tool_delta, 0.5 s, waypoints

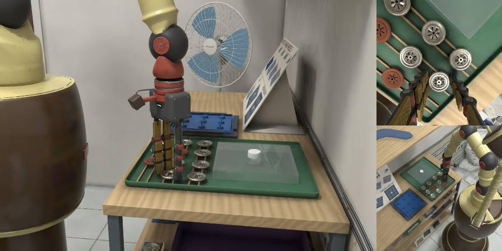R -39 356 817, 0 100 0, 59 0 -80, 43. Camera 388, 0 30 95, 100 0 0

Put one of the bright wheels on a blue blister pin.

R535479449500500500490
